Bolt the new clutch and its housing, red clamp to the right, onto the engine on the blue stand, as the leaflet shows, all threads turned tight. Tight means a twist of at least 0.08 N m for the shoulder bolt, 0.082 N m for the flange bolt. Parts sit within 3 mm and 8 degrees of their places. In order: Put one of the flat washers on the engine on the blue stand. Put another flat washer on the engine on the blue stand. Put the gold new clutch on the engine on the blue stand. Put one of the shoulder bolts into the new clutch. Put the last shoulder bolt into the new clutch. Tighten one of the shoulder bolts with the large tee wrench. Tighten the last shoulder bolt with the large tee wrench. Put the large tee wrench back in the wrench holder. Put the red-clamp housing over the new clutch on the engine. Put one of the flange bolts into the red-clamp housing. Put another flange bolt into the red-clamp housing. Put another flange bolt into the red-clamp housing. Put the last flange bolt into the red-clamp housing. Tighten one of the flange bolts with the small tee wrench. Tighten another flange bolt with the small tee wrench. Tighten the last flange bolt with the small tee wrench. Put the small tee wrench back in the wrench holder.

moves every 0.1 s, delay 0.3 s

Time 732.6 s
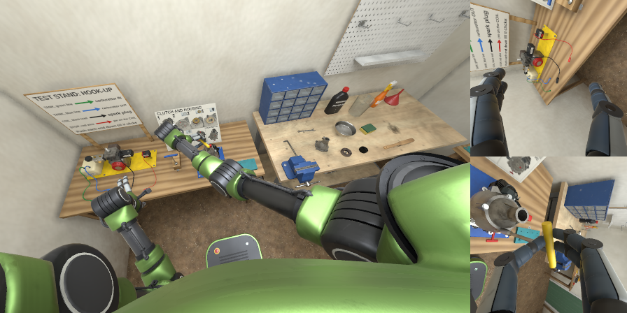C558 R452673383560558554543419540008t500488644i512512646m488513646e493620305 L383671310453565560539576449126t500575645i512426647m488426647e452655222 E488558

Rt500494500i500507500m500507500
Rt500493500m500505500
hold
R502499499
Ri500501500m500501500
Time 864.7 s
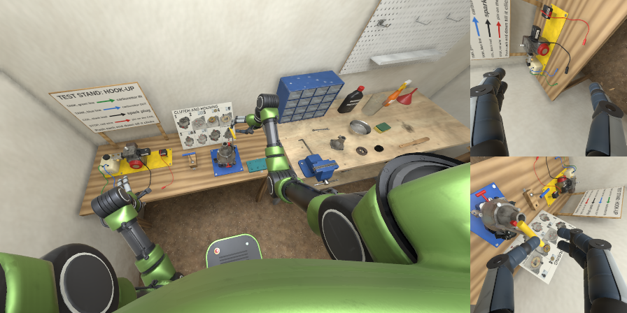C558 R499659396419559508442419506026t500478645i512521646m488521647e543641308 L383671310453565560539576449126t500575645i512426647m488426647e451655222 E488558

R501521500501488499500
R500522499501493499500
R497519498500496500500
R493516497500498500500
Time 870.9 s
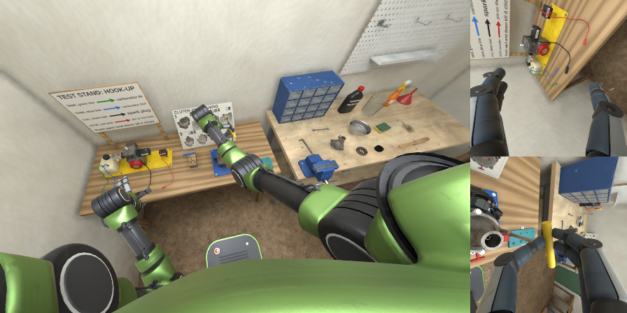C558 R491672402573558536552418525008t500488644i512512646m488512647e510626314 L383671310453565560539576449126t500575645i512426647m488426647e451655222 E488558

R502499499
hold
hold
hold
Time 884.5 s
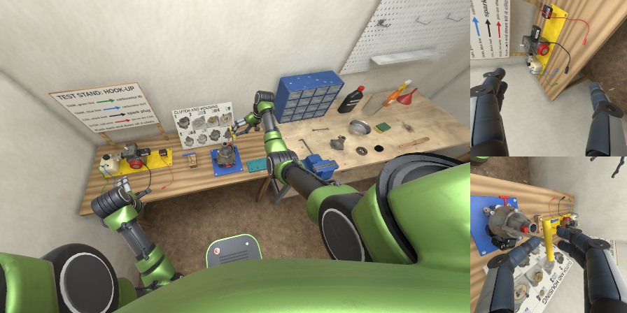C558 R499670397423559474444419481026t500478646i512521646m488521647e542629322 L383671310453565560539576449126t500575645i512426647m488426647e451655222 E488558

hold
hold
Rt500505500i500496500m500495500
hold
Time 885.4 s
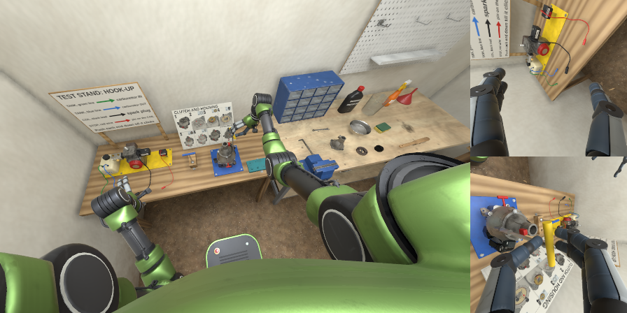C558 R497672397423559474444419481018t500482646i512517646m488517647e541630322 L383671310453565560539576449126t500575645i512426647m488426647e451655222 E488558

Rt500506498i500497499m500496499
Rt500516492i500489495m500487494
Rt500525486i500482491m500480490
R499500498500504500500t500527484i500479490m500478489
R499500496500513500500
R497500494500524500500m500478490
R496500493500534500500t500525486
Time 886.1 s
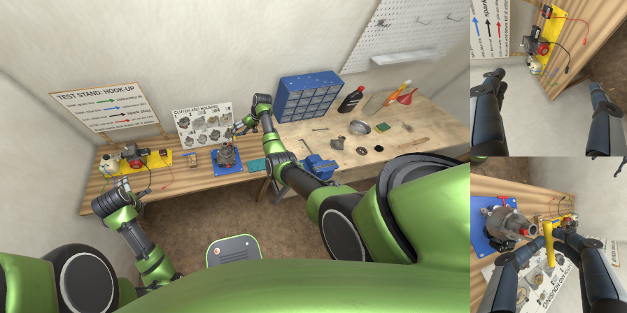C558 R497672397423559474444419481008t500488645i512513646m488513646e541630322 L383671310453565560539576449126t500575645i512426647m488426647e451655222 E488558

R495500493500543500500i500479490
R494500493500550500500
R492500493500554500500
R491500495500557500500
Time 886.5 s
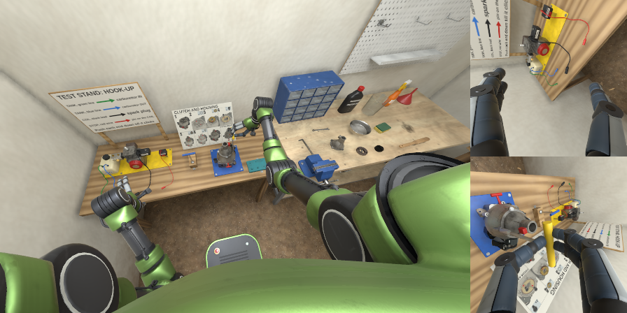C558 R496672396420559492441419494007t500489644i512513646m488513646e542636314 L383671310453565560539576449126t500575645i512426647m488426647e451655222 E488558

R490500496500558500500
R490500498500558501500
R491500500501558501500
R492500501500558500500
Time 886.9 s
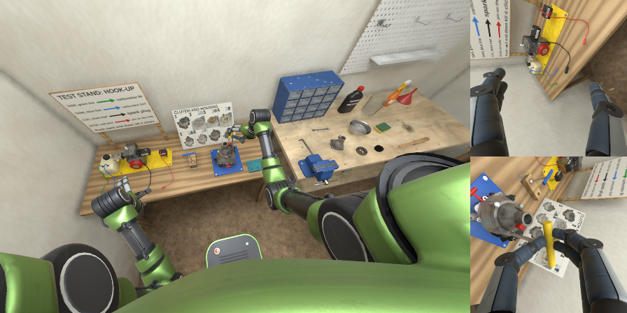C558 R493672396429559539448419528007t500489644i512513646m488513646e541647297 L383671310453565560539576449126t500575645i512426647m488426647e451655222 E488558

R492500503500558500500
R492500504500558500500
R493500506501558500500
R495500506500558500500
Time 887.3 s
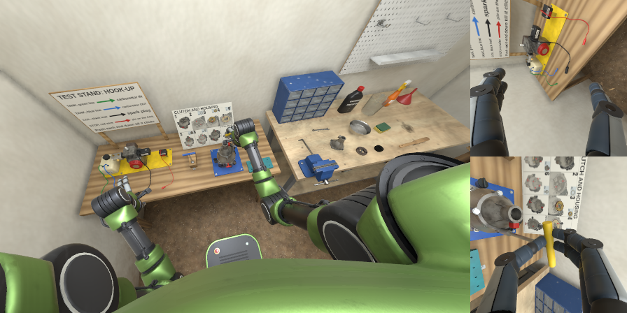C558 R491672397470559575478419554007t500489644i512513646m488513646e537650289 L383671311453565560539576449126t500575645i512426647m488426647e451655223 E488558

R496500507500558501500
R498500507500558501500
R500500507500556501500
R502499507500551500500
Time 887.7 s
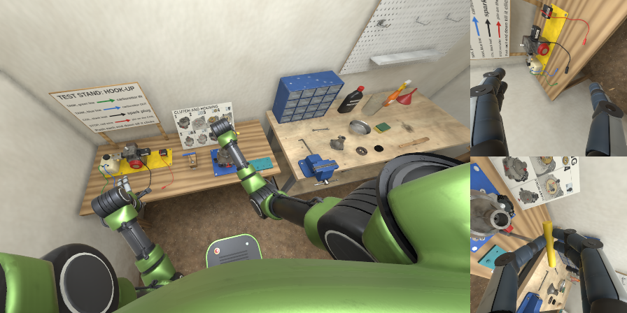C558 R490672399524558578516419556007t500489644i512513646m488513646e526645295 L383671311453565560539576449126t500575645i512426647m488426647e451655223 E488558

R502499505500542501500
R503499503500531501500
R503499501500519501500
R502499499500510501500
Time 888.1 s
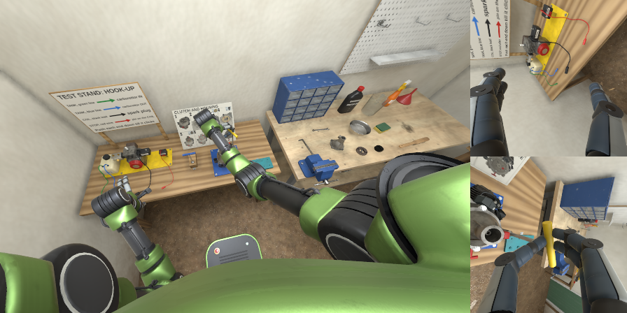C558 R491672402569558543549419531007t500489644i512513646m488513646e510625314 L383671311453565560539576449126t500575645i512426647m488426647e451655222 E488558

hold
hold
hold
hold
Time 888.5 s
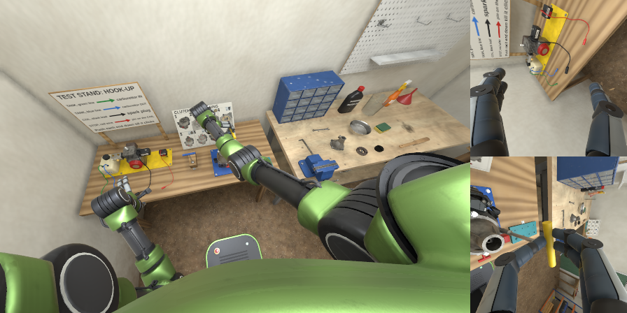C558 R491672402577558526555419519007t500489644i512513646m488513646e507619319 L383671310453565560539576449126t500575645i512426647m488426647e451655222 E488558

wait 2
Rt500513494i500489495m500488495
Rt500501500i500499500m500499500
Rt500499500i500501500m500501500
Rt500498500i500503500m500503500
Rt500497500i500503500m500503500
Rt500493500i500506500m500506500
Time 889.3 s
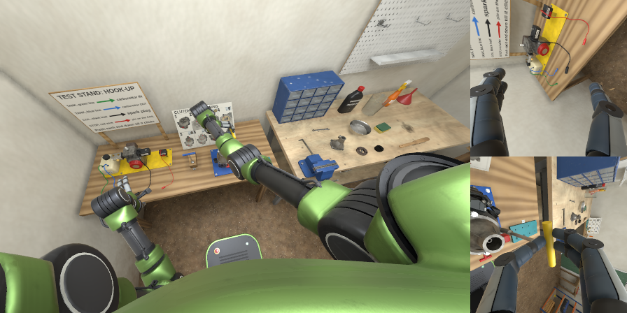C558 R491672402577559525555419519011t500487645i512514647m488515647e507618319 L383671310453565560539576449126t500575645i512426647m488426647e451655222 E488558

Rt500493500i500506500
R502499499i500504500
hold
hold
R500498499t500499500
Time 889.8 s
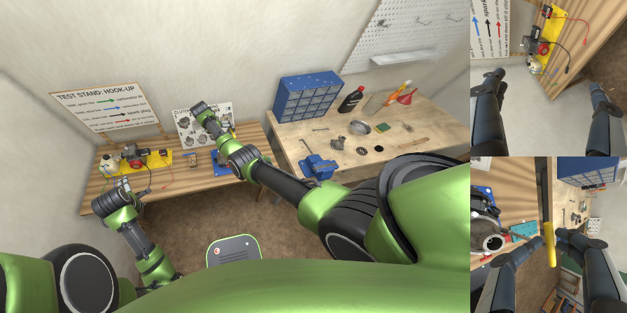C558 R491672402577559525556419519022t500481645i512519646m488520647e507618319 L383671310453565560539576449126t500575645i512426647m488426647e451655222 E488558

R496495498
R493491497
R491487496500499501500
R492481495501497501500
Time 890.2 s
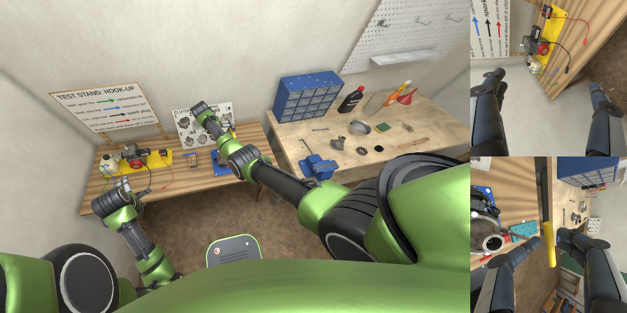C558 R491672402577559525556419519026t500479645i512521646m488521647e507618319 L383671310453565560539576449126t500575645i512426647m488426647e451655222 E488558

R495474495501495501500
R499471495500490500500
R502473494500482500500
R504480491500471500500
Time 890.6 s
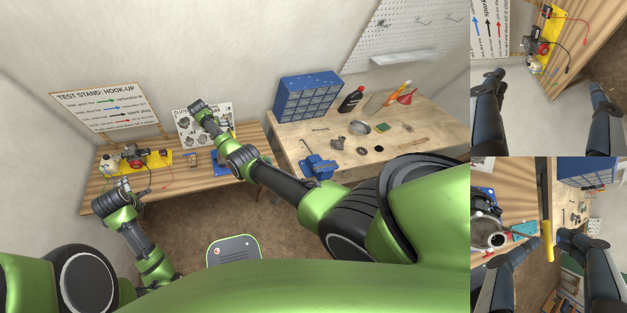C558 R488669401576559526556419519026t500478645i512521646m488521647e506618319 L383671310453565560539576449126t500575645i512426647m488426647e451655222 E488558

R505489488500459499500
R507495485501449499500
R510499484501441499500
R513500484501436499500
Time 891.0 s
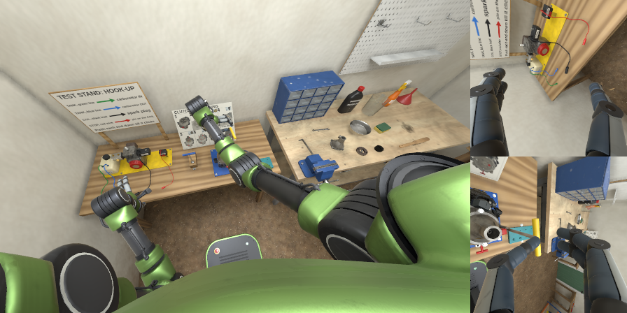C558 R488659399567560545550420532026t500478645i512521647m488521647e511630310 L383671310453565560539576449126t500575645i512426647m488426647e451655222 E488558

R516500486501434499500
R517500489501434499500
R517499493501434499500
R517499496501433500500
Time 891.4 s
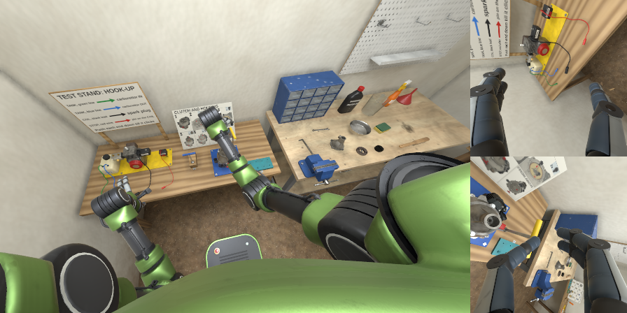C558 R490659396523559577518419556026t500478645i512521647m488521647e527645294 L383671310453565560539576449126t500575645i512426647m488426647e451655222 E488558

R518499499501433500500
R518499502501433500500
R517499506501433500500
R515499509501433500500
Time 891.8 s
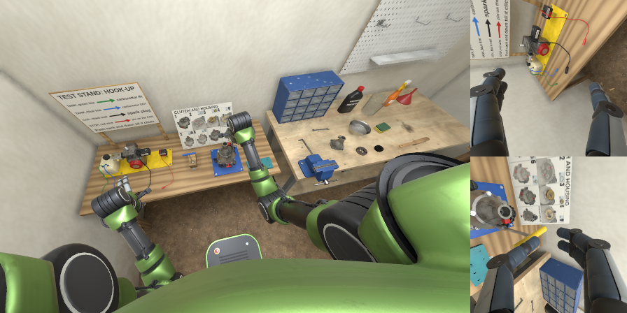C558 R493659394470559575479419554026t500478645i512521647m488521647e536649290 L383671311453565560539576449126t500575645i512426647m488426647e451655223 E488558

R513499511500434499500
R511501511501440499500
R508505509501450500500
R505511506501464500500
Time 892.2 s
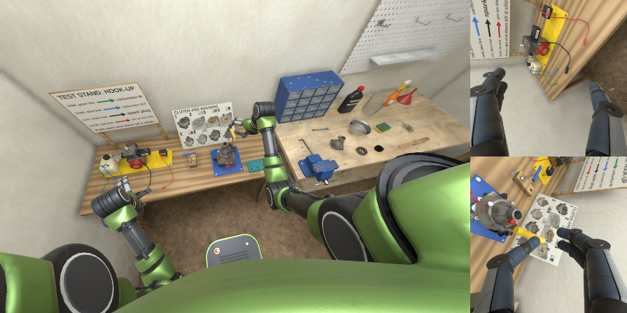C558 R497659395425558532447419523026t500478645i512521647m488521647e542645302 L383671311453565560539576449126t500575645i512426647m488426647e451655223 E488558

R502517502500478500500
R501520500500488499500
R499522499501493499500
R497519498501496499500
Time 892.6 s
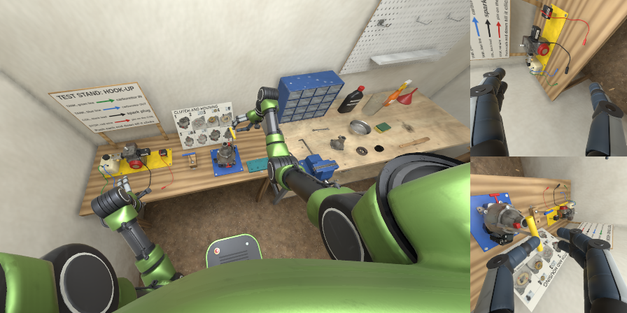C558 R500661397420558483444418487026t500478645i512521647m488521647e543631320 L383671310453565560539576449126t500575645i512426647m488426647e451655222 E488558

R493516497
R491512496
R491509496
R494505497
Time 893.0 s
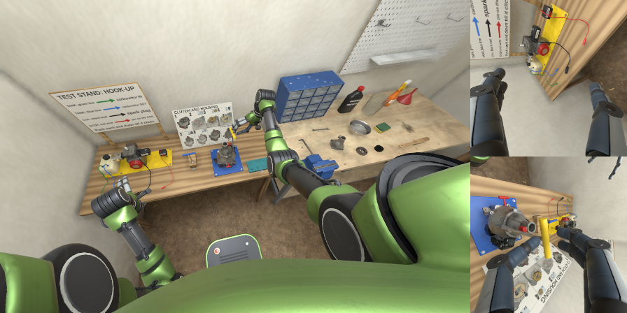C558 R500668398423558473445419480026t500478645i512521647m488521647e542629323 L383671310453565560539576449126t500575645i512426647m488426647e451655222 E488558

R497502497
hold
hold
hold
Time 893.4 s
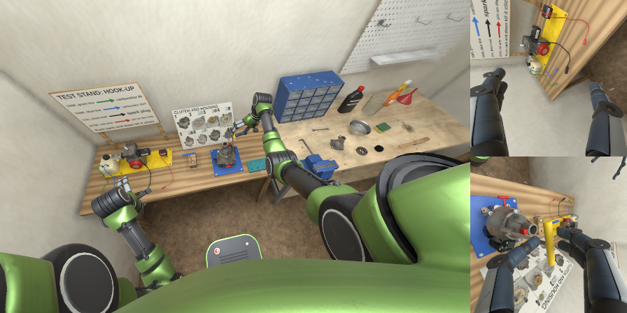C558 R497672397424559473445419480026t500478645i512521647m488521647e541629322 L383671310453565560539576449126t500575645i512426647m488426647e451655222 E488558

Rt500503500i500496500m500495499
Rt500504500i500495500m500494499
R500499499m500495500
Rt500504500i500495500m500496500
Rt500504500i500495500m500496500
